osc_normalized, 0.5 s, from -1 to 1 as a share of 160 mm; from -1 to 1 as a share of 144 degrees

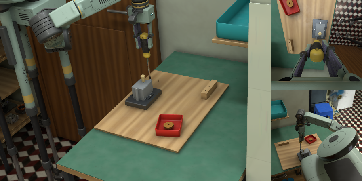R 643 33 257, 1 0 -100, -100 -6 -1, 31. Base. Camera 1503 -1283 1008, -49 70 -52, 85 52 -11

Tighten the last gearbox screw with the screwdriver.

[0.003, 0.000, 0.065, 0.000, 0.001, 0.007, 1.00, 0.000, 0.000, 0.000]
